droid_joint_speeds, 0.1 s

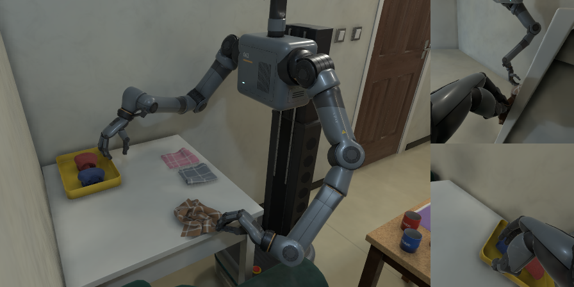R joints 27 21 -22 94 17 -74 31, 653 -150 907, 0 10 -99, 100 5 1, 42, tips 17 18 123, 26 76 125, 6 76 125, -15 76 121. L joints -5 41 -25 60 -16 79 21, 452 288 796, 64 -64 -42, 1 55 -84, 0, tips 13 -44 123, 24 -49 125, 6 -52 126, -13 -47 120. Torso joints 685. Base. Camera 861 925 1477, -46 -76 -46, -86 51 0

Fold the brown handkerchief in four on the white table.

[-0.04, -0.03, 0.05, 0.09, 0.06, -0.02, 0.02, 0.56, 0.000, 0.000, 0.000, 0.000, 0.000, 0.000, 0.000, 0.000, 0.000, 0.000, 0.000, 0.000, -0.27, 0.24, 0.17, 0.62, -0.08, -0.38, 0.16, 1.00, 0.000, 0.000, 0.000, 0.000, 0.000, 0.000, 0.000, 0.000, 0.000, 0.000, 0.000, 0.000, -0.001, 0.000, 0.000, 0.00]
